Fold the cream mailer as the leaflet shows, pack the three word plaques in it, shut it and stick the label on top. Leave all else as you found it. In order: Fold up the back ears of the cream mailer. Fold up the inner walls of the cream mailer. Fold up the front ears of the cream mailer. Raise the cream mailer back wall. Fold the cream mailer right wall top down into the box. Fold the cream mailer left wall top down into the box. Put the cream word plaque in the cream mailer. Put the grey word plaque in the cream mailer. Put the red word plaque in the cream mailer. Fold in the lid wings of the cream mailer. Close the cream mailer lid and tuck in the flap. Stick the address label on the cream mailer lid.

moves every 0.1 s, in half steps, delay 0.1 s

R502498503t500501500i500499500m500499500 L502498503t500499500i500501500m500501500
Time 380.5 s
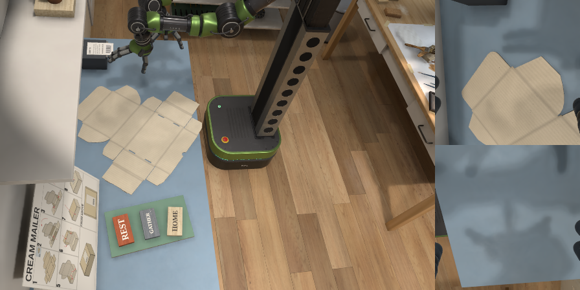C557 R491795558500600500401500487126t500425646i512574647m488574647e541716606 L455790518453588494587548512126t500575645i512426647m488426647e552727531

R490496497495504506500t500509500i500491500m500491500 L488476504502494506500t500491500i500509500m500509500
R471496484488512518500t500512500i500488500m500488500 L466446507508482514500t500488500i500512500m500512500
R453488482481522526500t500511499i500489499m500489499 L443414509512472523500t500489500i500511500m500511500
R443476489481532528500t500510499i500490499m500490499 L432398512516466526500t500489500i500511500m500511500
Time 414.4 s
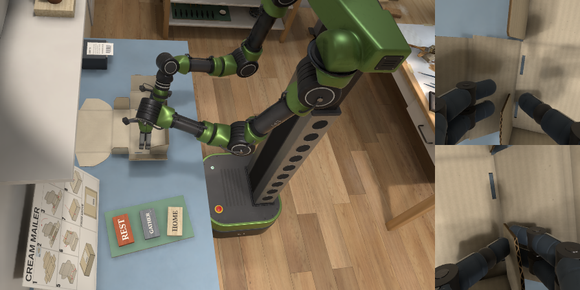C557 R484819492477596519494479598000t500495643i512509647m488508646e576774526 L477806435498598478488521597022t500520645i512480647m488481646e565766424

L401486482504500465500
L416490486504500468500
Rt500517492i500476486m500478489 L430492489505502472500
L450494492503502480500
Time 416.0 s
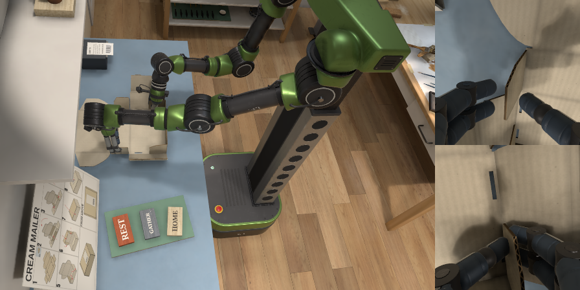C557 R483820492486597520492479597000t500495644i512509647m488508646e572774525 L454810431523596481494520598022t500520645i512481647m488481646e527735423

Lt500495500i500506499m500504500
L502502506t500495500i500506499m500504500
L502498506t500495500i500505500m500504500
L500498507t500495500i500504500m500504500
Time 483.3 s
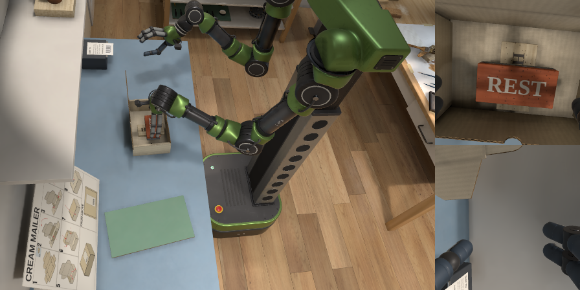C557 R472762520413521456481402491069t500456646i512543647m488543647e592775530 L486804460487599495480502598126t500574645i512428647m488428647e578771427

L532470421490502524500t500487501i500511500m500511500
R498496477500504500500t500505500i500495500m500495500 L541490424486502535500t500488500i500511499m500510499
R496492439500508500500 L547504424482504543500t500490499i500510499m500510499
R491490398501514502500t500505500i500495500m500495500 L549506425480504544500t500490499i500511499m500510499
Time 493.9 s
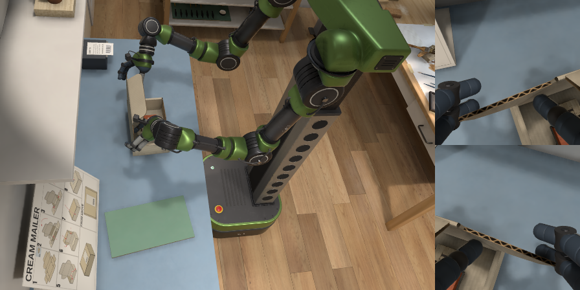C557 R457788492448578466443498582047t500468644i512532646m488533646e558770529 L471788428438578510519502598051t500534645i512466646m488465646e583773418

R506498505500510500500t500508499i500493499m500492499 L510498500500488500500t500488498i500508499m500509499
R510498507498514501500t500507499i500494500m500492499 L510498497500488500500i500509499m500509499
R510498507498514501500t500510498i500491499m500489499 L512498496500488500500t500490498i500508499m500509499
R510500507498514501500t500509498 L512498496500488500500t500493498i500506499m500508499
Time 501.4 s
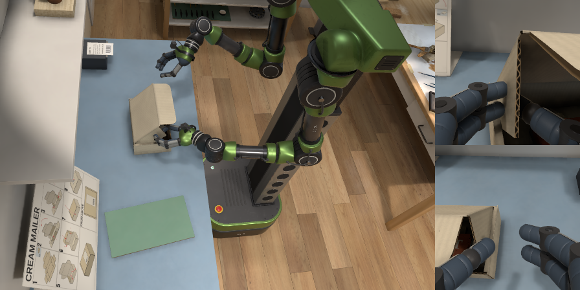C557 R490780507429566474465500594024t500479646i512520647m488521647e603774529 L492801440402521501501500600000t500508643i512492644m488491645e631771421

R515456408510470480500
R524474389506474488500
R530490377503480493500
R536500368500482497500
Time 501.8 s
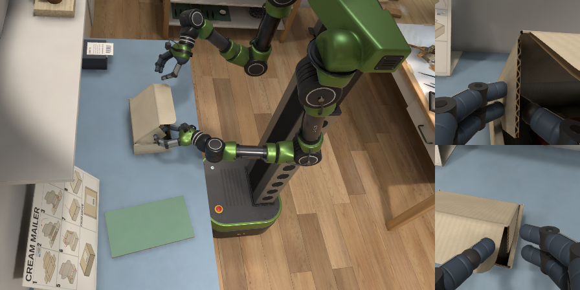C557 R492772494443576468450499587024t500479646i512520647m488521647e588775530 L492801440402521501501500600000t500508643i512492644m488491645e631771421

R539506369499486498500
R531514386498488501500
R525524408498492501500 Lt500492497i500514493m500501501
R515534432
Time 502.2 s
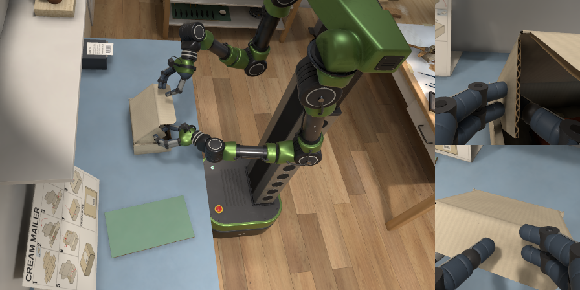C557 R497773474447577464443499582024t500479646i512520647m488521647e587775530 L492801440402521501501500600000t500508643i512492644m488491645e631771421

R511538450 Lt500494498i500511495m500501500
R506530471 Lt500498499i500504498m500500499
Lt500501500i500499500
Lt500502499i500498500m500498499
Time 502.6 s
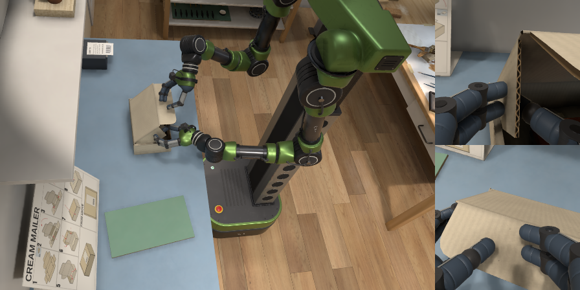C557 R499778464447577463442499581024t500479646i512520647m488521647e588775530 L492801440402521501501500600000t500508644i512492644m488491646e631771421

Lt500503500i500497500m500497500
Rm500499500 Lt500504500i500496500m500495500
Lt500508501i500491501m500492500
Lt500508501i500492502m500493501
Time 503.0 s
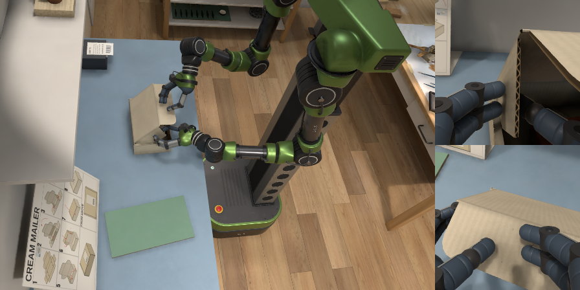C557 R499779464447576463442499581024t500479646i512520647m488521647e588775530 L492801440402521501501500600006t500512644i512489644m488488646e631771421

Lt500506501m500495501
Lt500504501
hold
Li500499500m500499500
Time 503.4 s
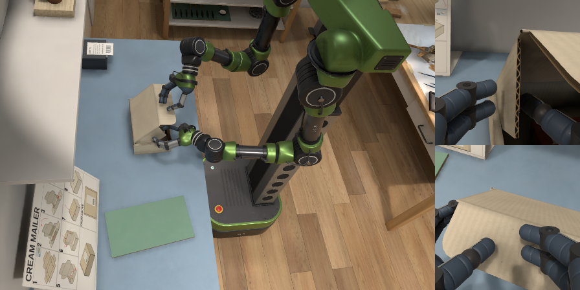C557 R499779464447576463442499581024t500479646i512520647m488520647e588775530 L492801440402521501501500600022t500520645i512481646m488481646e631771421

L507496503499498498500
L535490511500490493500
L567480518501480484500
L591472511502476476500
L593466489505476472500
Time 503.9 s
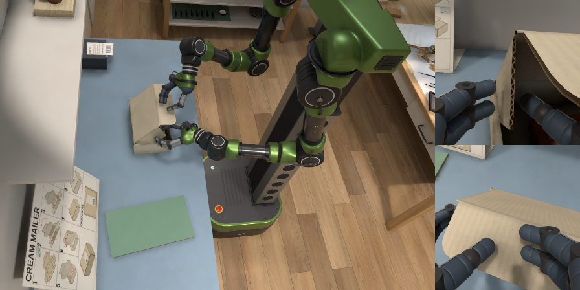C557 R499779464447576463442500581024t500479646i512520647m488520647e588775530 L496800441403524497497500600023t500521645i512480646m488480646e635770418

L577464452505478469500
L555468426505478469500
Rm500499499 L533478432504482475500
hold
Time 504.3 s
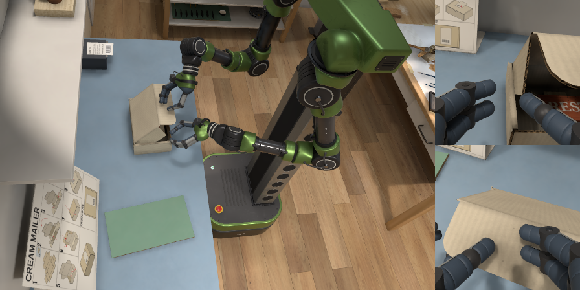C557 R499779464447576463442499581024t500479646i512520647m488520647e588775530 L509795436409539486484500599023t500521645i512480646m488480646e647765415

hold
hold
Rm500501501
L502500499
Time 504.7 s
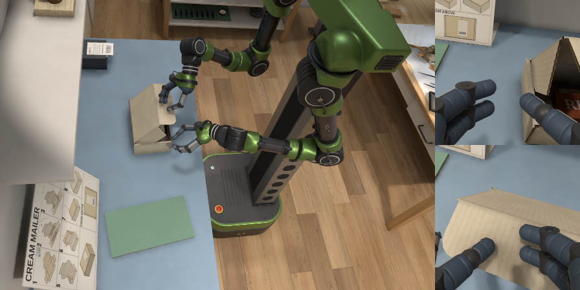C557 R499779464447576463442500581023t500479646i512520647m488519646e588775530 L510794431413546482480500598024t500521645i512480646m488480646e649764418

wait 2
Rm500501501
hold
Rm500502501
R500502500m500502500
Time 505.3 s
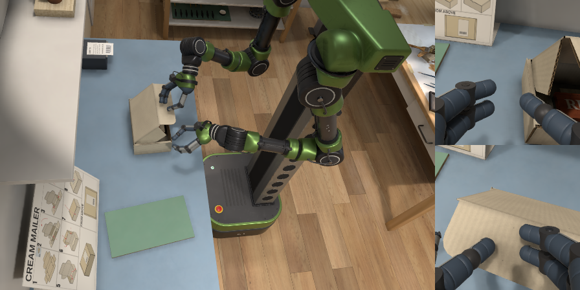C557 R499779464447576463442499581023t500479646i512520647m488519647e588775530 L511794431413546482480500598024t500521645i512480646m488480646e649764418

hold
Rm500503500
hold
hold
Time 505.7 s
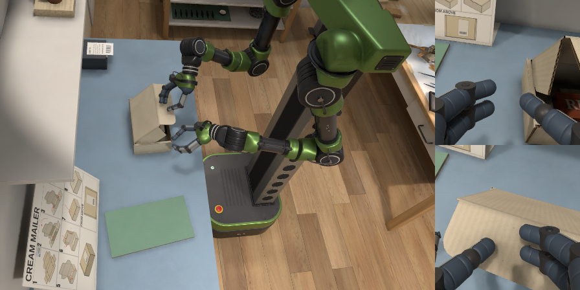C557 R499779464447576463442500581024t500479646i512520647m488519646e588775530 L511794431413546482480500598024t500521645i512480646m488480646e649764418

Rm500503501 L476484470497496490500t500509500i500491500m500491500
L450472440494492477500t500517500i500483500m500483500
L429460415491490470500t500524500i500476500m500476500
Rm500502501 L426460415493490466500t500520500i500479500m500479500
L433462445503502470500
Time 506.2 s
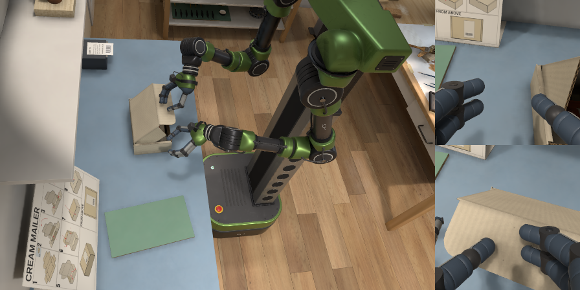C557 R499779464447576463442499581024t500479646i512520647m488520646e588775530 L505791424417552479477504597054t500536646i512465646m488465647e641768423

L443464479514516475500
L450464509524526478500
Rm500502501 L455466523528532480500
L454466528529534482500
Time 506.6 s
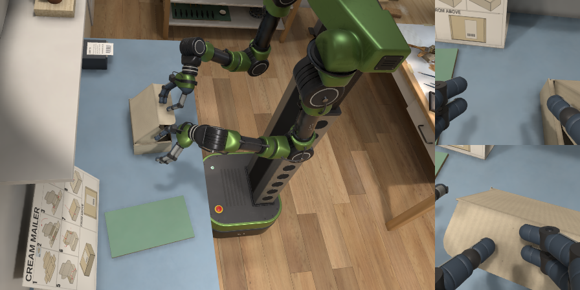C557 R499780464447576463442500581024t500479646i512520647m488520647e588775530 L495786418425565485483503598079t500548646i512452646m488452647e621774424

L454468528529534482500
L453474534529534482500
Rm500501501 L450482541526534479500
L451498555524534475500
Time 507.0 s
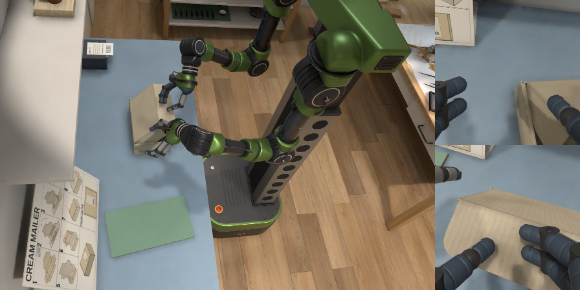C557 R499779464447576463442499581024t500479646i512520647m488520647e588775530 L487782423432573509500488599080t500549646i512452646m488452647e603775421

L450512568520532473500
L448526579518532470500
L448532585515532469500
Rm500501500 L448534585514534468500
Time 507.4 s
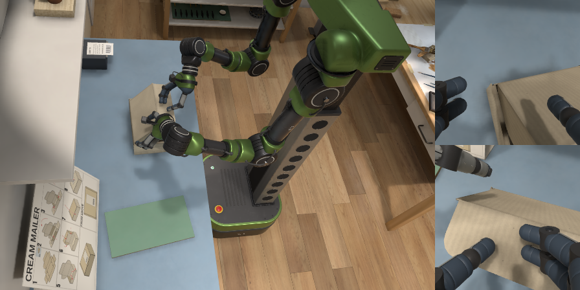C557 R499779464447576463442499581024t500479646i512520647m488520647e588775530 L479783433446579529515475596080t500549646i512452646m488452647e586773417

L448534585515534469500
L448534585517534468500
L448534585517532468500
L448534585515532469500
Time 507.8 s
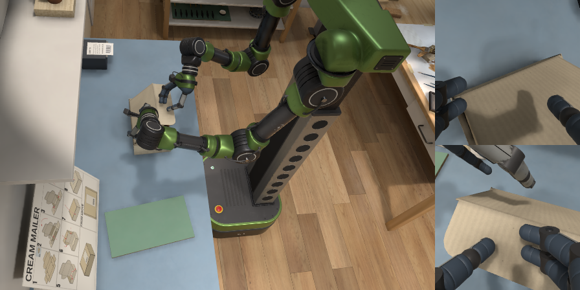C557 R499780464447576463442499581024t500479646i512520647m488520647e588775530 L471789447467584544527464589080t500549646i512452646m488452647e568768417

L454536583513530473500
L469544577506522488500
L487550564501514502500
Rm500501500 L503548545499506508500
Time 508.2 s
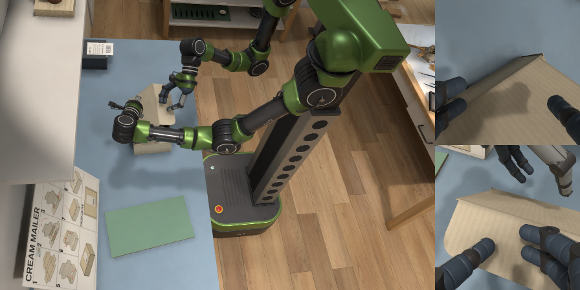C557 R498780464447576463442499581024t500479646i512520647m488520647e589775530 L464795461488584553535453581080t500549646i512452646m488452647e551759419

R506502501m500501500 L514542529499502513500
R515514504497498502500 L517536517501500512500
R526530509496498505500 L517534513503498510500
R537544513493500507500 L513524508
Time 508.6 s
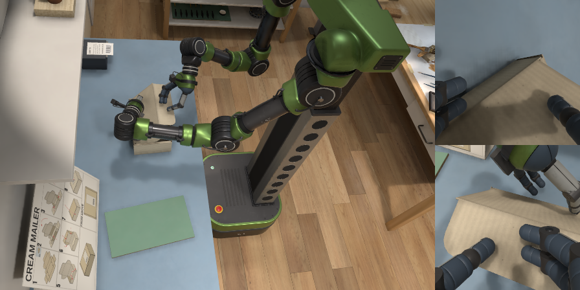C557 R499780464447576462442500581024t500479646i512520647m488520646e589775531 L465802467485583554540455580080t500549646i512452646m488452647e552760422

R541552515491500511500 L512518506500500503500
R531548512486500518500m500499500
R519544509480500527500
R507536503476500532500
